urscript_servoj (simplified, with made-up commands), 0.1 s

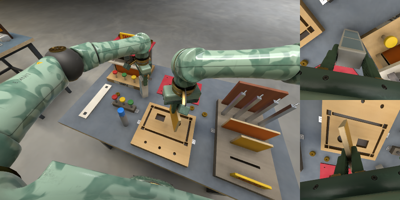R joints 102 20 -100 110 121 -98 104, 401 -38 199, 0 -1 -100, -27 96 -1, 8. L joints 88 17 -90 57 113 -98 15, 609 143 129, 0 0 -100, 82 57 0, 48. Torso joints 317. Base. Camera 147 14 584, 59 12 -80, 19 -98 0
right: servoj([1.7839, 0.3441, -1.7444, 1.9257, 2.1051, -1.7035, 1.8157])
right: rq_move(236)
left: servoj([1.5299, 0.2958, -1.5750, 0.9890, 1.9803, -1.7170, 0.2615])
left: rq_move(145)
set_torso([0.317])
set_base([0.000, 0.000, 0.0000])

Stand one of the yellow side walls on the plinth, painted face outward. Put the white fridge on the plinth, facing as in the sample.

right: servoj([1.7824, 0.1553, -1.7644, 1.7112, 2.1168, -1.6540, 1.9661])
right: rq_move(255)
left: servoj([1.5302, 0.2972, -1.5748, 0.9914, 1.9803, -1.7166, 0.2624])
left: rq_move(168)
set_base([0.000, 0.000, 0.0002])
